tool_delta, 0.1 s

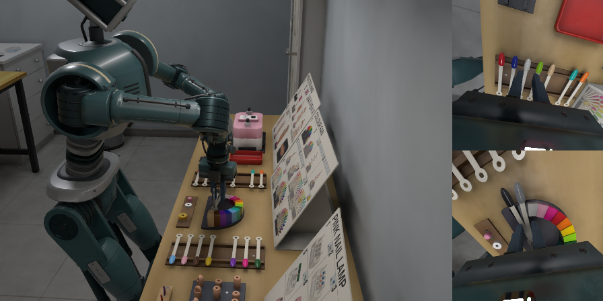R -33 747 1301, 0 100 0, 96 0 -29, 17. L -40 708 1513, 0 100 1, 100 0 -9, 20. Base. Camera 781, 0 41 91, 100 1 0

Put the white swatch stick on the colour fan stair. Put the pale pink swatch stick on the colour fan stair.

R499500457500500502503 L493500504 B500500500
